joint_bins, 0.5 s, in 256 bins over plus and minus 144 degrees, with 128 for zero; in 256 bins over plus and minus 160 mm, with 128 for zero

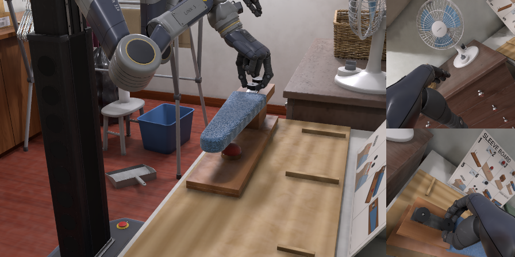R joints 18 46 -77 103 11 -99 73, 462 -22 146, -1 0 -100, 99 -15 -1, 23, tips 14 27 124, 24 64 125, 6 65 124, -10 42 56, -22 42 51. L joints 34 3 35 137 52 -103 -40, 323 357 243, 34 0 -94, -94 0 -34, 96, tips 15 12 123, 21 -106 124, 4 -106 125, -13 -107 122, -28 -104 102. Torso joints 640. Base. Camera 705 -1077 477, -33 86 -39, 93 36 -1

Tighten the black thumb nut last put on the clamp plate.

121 128 132 123 126 120 139 20 128 128 128 128 128 128 128 128 128 128 128 128 128 128 128 128 128 128 128 128 128 128 255 128 128 128 128 128 128 128 128 128 128 128 128 128 128 128 128 128 128 128
